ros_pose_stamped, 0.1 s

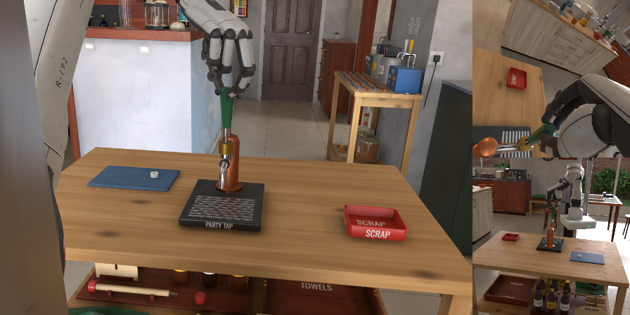R 544 -358 294, -1 0 -100, -81 -59 1, 18, tips 24 50 174, 34 90 177, 7 91 176, -14 58 86, -30 57 77. Camera -264 -118 443, 89 -30 -34, -31 -95 3
pose: {position: {x: 0.5442, y: -0.3580, z: 0.2938}, orientation: {x: 0.892, y: -0.452, z: -0.006, w: 0.002}}
gripper: {position: 0.0185}
thumb: {thumb_x: 0.0236, thumb_y: 0.0504, thumb_z: 0.1744}
index: {index_x: 0.0342, index_y: 0.0898, index_z: 0.1769}
middle: {middle_x: 0.0074, middle_y: 0.0906, middle_z: 0.1764}
ring: {ring_x: -0.0138, ring_y: 0.0579, ring_z: 0.0857}
little: {little_x: -0.0300, little_y: 0.0573, little_z: 0.0774}

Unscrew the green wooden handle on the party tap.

pose: {position: {x: 0.5432, y: -0.3575, z: 0.2951}, orientation: {x: 0.944, y: -0.329, z: -0.003, w: 0.000}}
gripper: {position: 0.0032}
thumb: {thumb_x: 0.0255, thumb_y: 0.0821, thumb_z: 0.1605}
index: {index_x: 0.0312, index_y: 0.0732, index_z: 0.1712}
middle: {middle_x: 0.0080, middle_y: 0.0749, middle_z: 0.1697}
ring: {ring_x: -0.0139, ring_y: 0.0584, ring_z: 0.0832}
little: {little_x: -0.0295, little_y: 0.0578, little_z: 0.0755}
